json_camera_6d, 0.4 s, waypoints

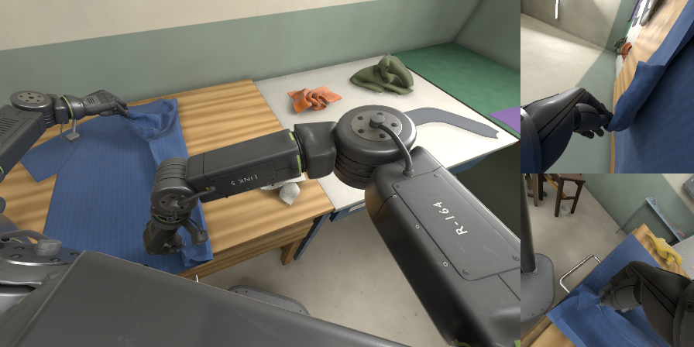R -184 163 449, 15 51 85, -87 47 -13, 0, tips 11 35 105, 18 46 107, 2 45 106, -11 38 102, -23 40 92. L -443 -196 654, 9 1 100, -82 57 7, 0, tips 11 -49 101, 19 -39 105, 3 -41 106, -11 -38 102, -23 -40 92. Base. Head 14 54. Camera 639, 0 -58 -82
{"right": {"position": [-0.184, 0.163, 0.449], "rotation": [0.461, 0.723, -0.515, -0.875, 0.468, -0.126], "gripper": 0.000, "thumb": [0.011, 0.035, 0.105], "index": [0.018, 0.046, 0.107], "middle": [0.002, 0.045, 0.106], "ring": [-0.011, 0.038, 0.102], "little": [-0.023, 0.040, 0.092]}, "left": {"position": [-0.443, -0.196, 0.654], "rotation": [0.568, 0.821, -0.065, -0.818, 0.571, 0.070], "gripper": 0.000, "thumb": [0.011, -0.049, 0.101], "index": [0.019, -0.039, 0.105], "middle": [0.003, -0.041, 0.106], "ring": [-0.011, -0.038, 0.102], "little": [-0.023, -0.040, 0.092]}, "base": [0.000, 0.000, 0.000], "head": [0.251, 0.951]}

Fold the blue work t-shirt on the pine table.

{"right": {"position": [-0.196, 0.175, 0.457], "rotation": [0.461, 0.724, -0.513, -0.879, 0.453, -0.149], "gripper": 0.000, "thumb": [0.018, 0.071, 0.085], "index": [0.016, 0.023, 0.095], "middle": [0.004, 0.034, 0.100], "ring": [-0.011, 0.038, 0.102], "little": [-0.023, 0.040, 0.092]}, "left": {"position": [-0.480, -0.159, 0.684], "rotation": [0.568, 0.821, -0.066, -0.814, 0.571, 0.108], "gripper": 0.000, "thumb": [0.017, -0.073, 0.085], "index": [0.015, -0.021, 0.095], "middle": [0.004, -0.029, 0.100], "ring": [-0.011, -0.038, 0.102], "little": [-0.023, -0.040, 0.092]}, "base": [0.000, 0.000, 0.000], "head": [0.251, 0.951]}
